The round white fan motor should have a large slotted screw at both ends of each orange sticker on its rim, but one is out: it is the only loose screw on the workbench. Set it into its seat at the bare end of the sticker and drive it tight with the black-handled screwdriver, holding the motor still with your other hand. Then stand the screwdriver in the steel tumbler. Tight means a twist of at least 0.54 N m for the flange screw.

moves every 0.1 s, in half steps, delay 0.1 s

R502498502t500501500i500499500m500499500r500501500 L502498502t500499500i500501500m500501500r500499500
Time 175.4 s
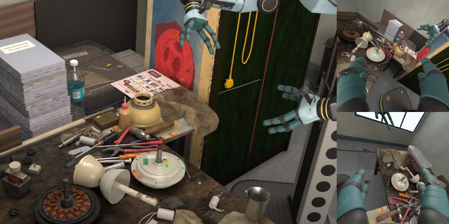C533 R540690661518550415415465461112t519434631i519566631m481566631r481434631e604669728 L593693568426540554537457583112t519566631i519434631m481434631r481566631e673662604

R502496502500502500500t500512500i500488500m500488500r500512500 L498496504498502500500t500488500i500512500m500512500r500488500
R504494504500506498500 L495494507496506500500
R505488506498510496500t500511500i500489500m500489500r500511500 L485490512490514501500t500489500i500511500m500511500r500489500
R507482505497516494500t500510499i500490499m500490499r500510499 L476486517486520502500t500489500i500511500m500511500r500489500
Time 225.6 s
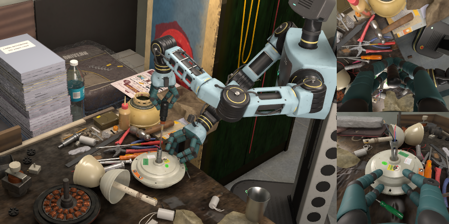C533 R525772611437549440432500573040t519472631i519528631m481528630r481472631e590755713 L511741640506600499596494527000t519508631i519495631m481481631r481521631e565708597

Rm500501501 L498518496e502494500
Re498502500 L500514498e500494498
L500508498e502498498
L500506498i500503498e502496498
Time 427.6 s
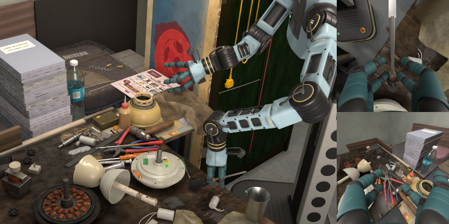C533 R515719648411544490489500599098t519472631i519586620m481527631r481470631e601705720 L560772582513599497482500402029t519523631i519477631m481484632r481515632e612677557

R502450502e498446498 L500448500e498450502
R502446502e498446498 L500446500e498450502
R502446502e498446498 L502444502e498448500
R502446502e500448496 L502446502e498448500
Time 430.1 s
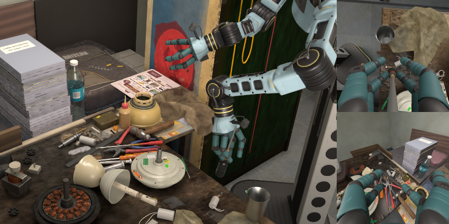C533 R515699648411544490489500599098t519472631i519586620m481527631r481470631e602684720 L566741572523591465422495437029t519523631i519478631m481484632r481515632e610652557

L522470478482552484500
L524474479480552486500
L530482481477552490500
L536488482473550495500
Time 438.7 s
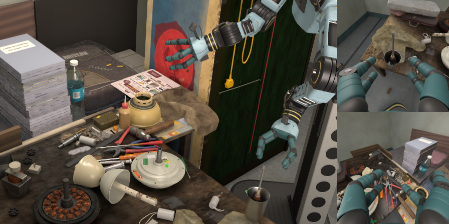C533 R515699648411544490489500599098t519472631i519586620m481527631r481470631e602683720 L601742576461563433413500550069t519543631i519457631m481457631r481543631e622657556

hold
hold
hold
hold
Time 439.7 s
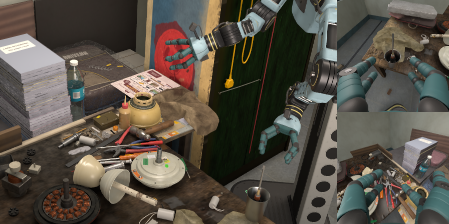C533 R515699648411544490489500599098t519472631i519586620m481527631r481470631e602683720 L602741578461562432413500550069t519543631i519457631m481457631r481543631e622659557

hold
hold
hold
hold
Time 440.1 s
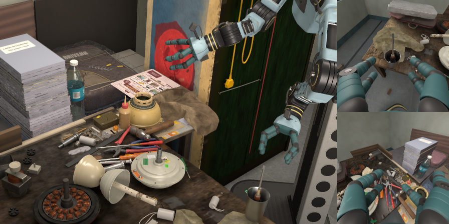C533 R515699648411544490489500599098t519472631i519586620m481527631r481470631e602683720 L602741578461562432413500550069t519543631i519457631m481457631r481543631e622659557

hold
hold
hold
hold
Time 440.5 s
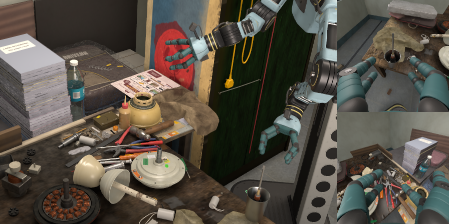C533 R515699648411544490489500599098t519472631i519586620m481527631r481470631e602683720 L602741578461562432413500550069t519543631i519457631m481457631r481543631e622659557

done
